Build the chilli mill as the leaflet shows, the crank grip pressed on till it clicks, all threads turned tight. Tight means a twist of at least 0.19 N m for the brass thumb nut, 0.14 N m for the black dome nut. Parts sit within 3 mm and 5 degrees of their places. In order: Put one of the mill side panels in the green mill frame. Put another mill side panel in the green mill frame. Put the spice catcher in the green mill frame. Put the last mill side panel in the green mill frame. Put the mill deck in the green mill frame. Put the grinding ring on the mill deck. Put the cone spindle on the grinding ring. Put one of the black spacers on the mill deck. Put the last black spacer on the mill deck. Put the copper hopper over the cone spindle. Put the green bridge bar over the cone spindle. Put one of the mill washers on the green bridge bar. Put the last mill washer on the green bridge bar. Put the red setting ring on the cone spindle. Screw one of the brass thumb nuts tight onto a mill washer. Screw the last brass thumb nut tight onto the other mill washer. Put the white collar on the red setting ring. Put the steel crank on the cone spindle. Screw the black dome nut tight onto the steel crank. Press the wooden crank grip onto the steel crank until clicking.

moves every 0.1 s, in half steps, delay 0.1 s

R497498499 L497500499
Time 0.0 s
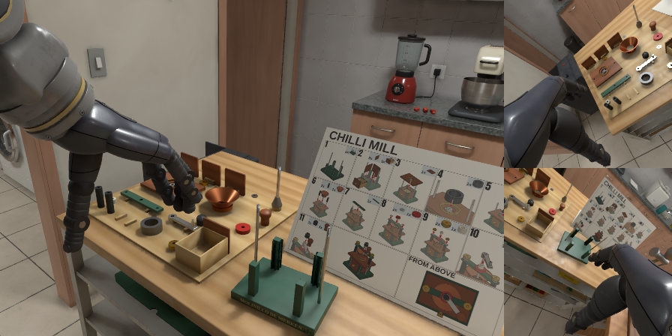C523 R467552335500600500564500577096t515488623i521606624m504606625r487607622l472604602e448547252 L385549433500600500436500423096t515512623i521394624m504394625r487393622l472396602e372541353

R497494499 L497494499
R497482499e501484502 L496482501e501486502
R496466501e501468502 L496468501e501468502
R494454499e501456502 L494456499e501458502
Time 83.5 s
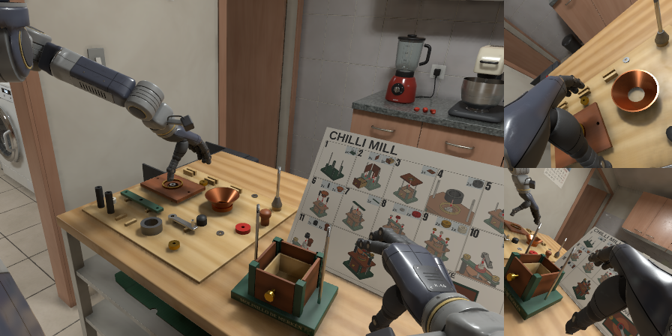C523 R544590356483575563500436577096t515488623i521606624m504606625r487607622l472604602e485567277 L457602476501600502443502418096t515522617i521384618m504384620r487383615l472386596e369524465

L441526564500504500500
L449522555500504500500
L460518541
L475510525
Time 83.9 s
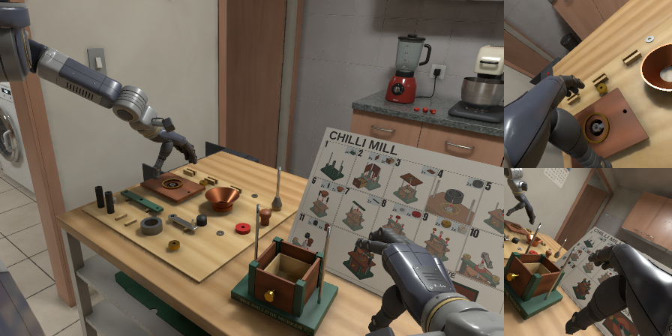C523 R544590356483575563500436577096t515488623i521606624m504606625r487607622l472604602e485567277 L445608490501600501441502419096t515522617i521384618m504384620r487383615l472386596e359521460

L489502509
L498498501500502500500
hold
hold
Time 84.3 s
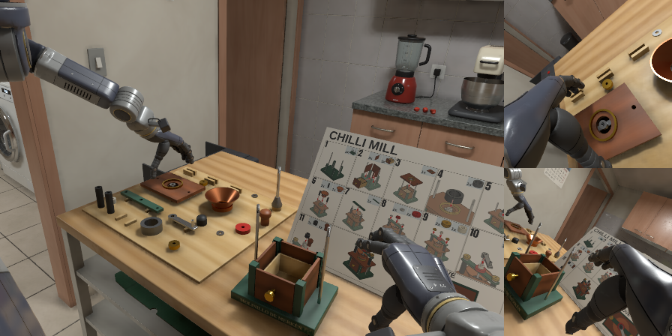C523 R544590356483575563500436577096t515488623i521606624m504606625r487607622l472604602e485567277 L443609492501600501440502420096t515522617i521384618m504384620r487383615l472386596e358520460

L500524496
L501548497
L501552497e509550499
L501546497t500496503i500505503m500505503r500505503l500504503e509540499
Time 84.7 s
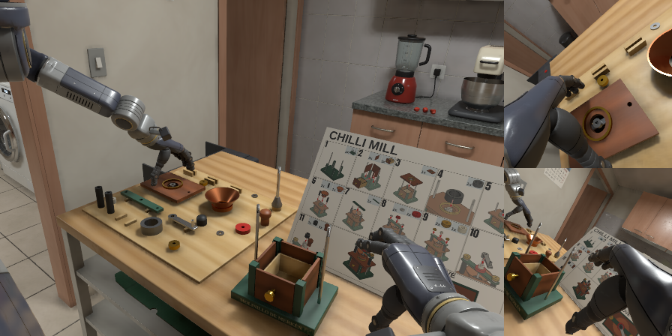C523 R544590356483575563500436577096t515488623i521606624m504606625r487607622l472604602e485567277 L443616492501600501440501420096t515522617i521384618m504384620r487383615l472386596e358525459

L501536497t500495503l500505504e509532499
L501524497i500506503m500505503r500505503e506524499
L499510498t500493503i500505503m500505503r500505503l500504503e504512500
L498502497t500496502i500504503m500505503r500505503l500507505e503504501
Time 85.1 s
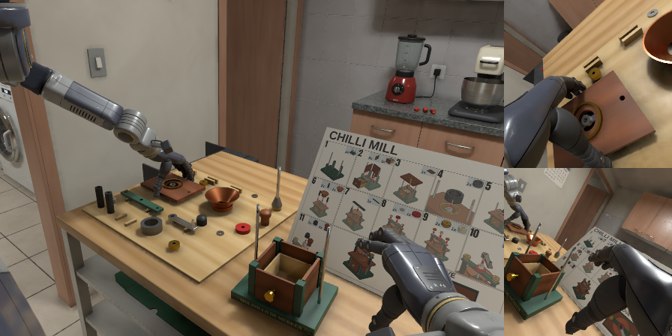C523 R544590356483575563500436577096t515488623i521606624m504606625r487607622l472604602e485567277 L443623492501600501440501420096t515518620i521390622m504389623r487388619l472391599e359532459

Lt500500499i500505503m500505502r500505502e500502500
Lt500501499i500502500m500506501r500505501
Lt500494502i500505502m500501500r500506501l500502501
Lt500485504i500507502m500501500
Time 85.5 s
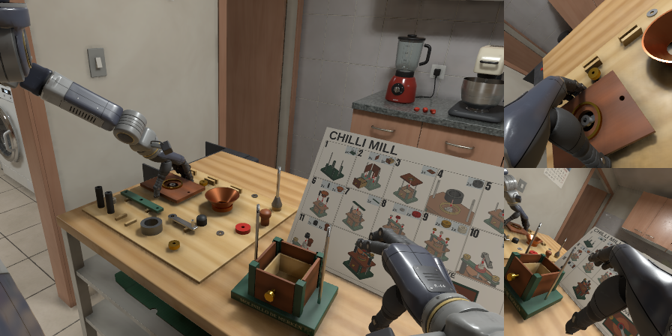C523 R544590356483575563500436577096t515488623i521606624m504606625r487607622l472604602e485567277 L443623492501600501440502420096t515518620i521392623m504394625r487394621l472398603e359533459

Lt500478505i500509503m500502500
Lt500478504i500510503m500504500
L500500500t499482504i500512504m500506501r501505501
Lr501506502
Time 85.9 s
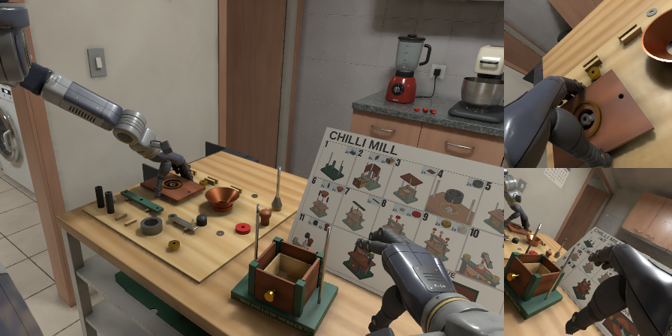C523 R544590356483575563500436577096t515488623i521606624m504606625r487607622l472604602e485567277 L443623492501600501440501420096t516513622i521390623m504392625r487393621l472399604e359532459

L500496500
L502476496
L509454488
L521448466502498499500e504478507
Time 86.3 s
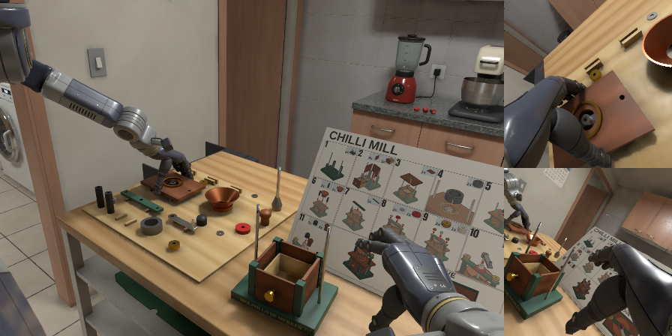C523 R544590356483575563500436577096t515488623i521606624m504606625r487607622l472604602e485567277 L443621492501600501440501420096t516515622i521391623m504393625r488394621l472399604e359531459

L535452446e515494509
L547456431e527506514
L554456424500498500500t498481503r500505501e539512518
L557458420e551514522
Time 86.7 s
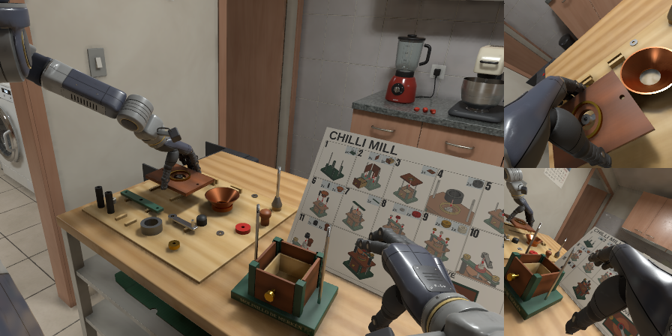C523 R544590356483575563500436577096t515488623i521606624m504606625r487607622l472604602e485567277 L451611481501600502441502419096t516515622i521391623m504393625r488393621l472399604e362529461

L555458422500498500500e564512524
L553458423500498500500t497483503r501504501e573514523
L553456423500498500500e584512521
L554458420500498500500e593514518
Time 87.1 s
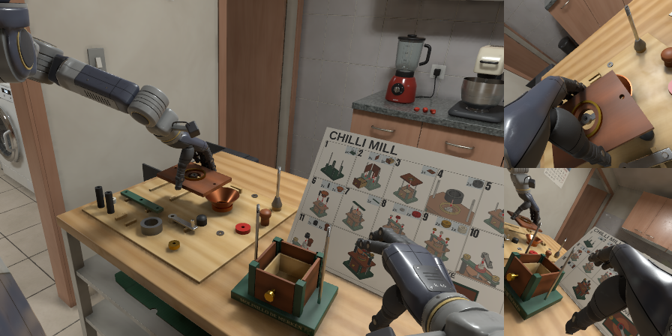C523 R544590356483575563500436577096t515488623i521606624m504606625r487607622l472604602e485567277 L465600462501600502443502418096t516513622i521390622m504392625r487392621l472399604e374532466

L555458422500498500500e602512513
L553458423500498500500e607508507
L553458423500498500500e612504499
L553458423500498500500e615504488
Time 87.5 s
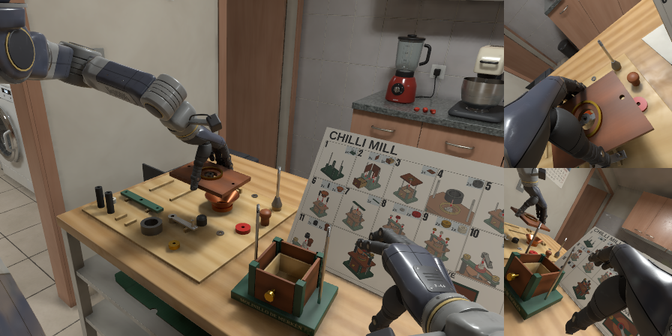C523 R544590356483575563500436577096t515488623i521606624m504606625r487607622l472604602e485567277 L478591445501600502444502417096t515513622i522390622m504392625r488392621l472399604e396534469

L554458424e616498478
L555458422500498500500t497484503m501508501e614492472
L555456422
L553458423500498500500e605484454
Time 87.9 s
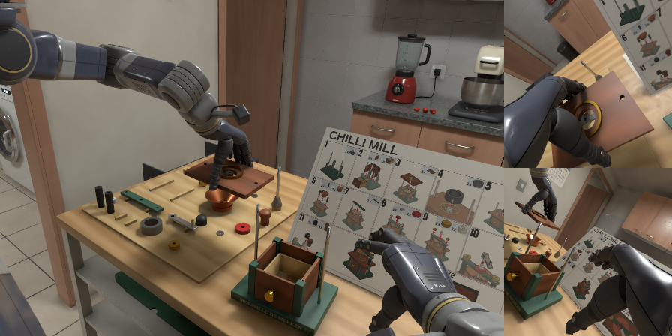C523 R544590356483575563500436577096t515488623i521606624m504606625r487607622l472604602e485567277 L491582428501600502446502416096t515513622i522390623m504392625r488392621l472399604e421534465

L553460423500498500500e600456453
L553458423502498499500e598424445
L553456423e589408438
L553458423500498500500t499484503i498513504m500507501e575412431
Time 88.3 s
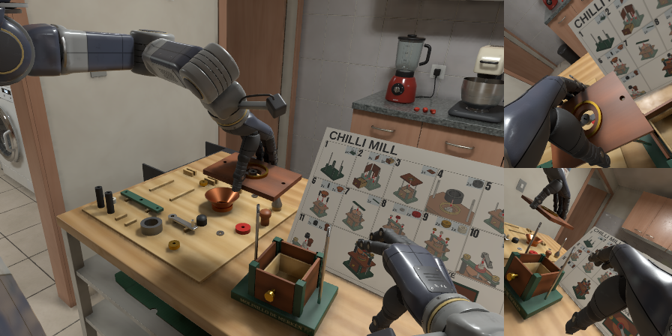C523 R544590356483575563500436577096t515488623i521606624m504606625r487607622l472604602e485567277 L503573411501600503447503415096t514514622i522390623m504392625r488392621l472399604e444524454

L554462424e566446424
L549478430499498498500e553480430
L542500439499498498500
L532526457500498500500
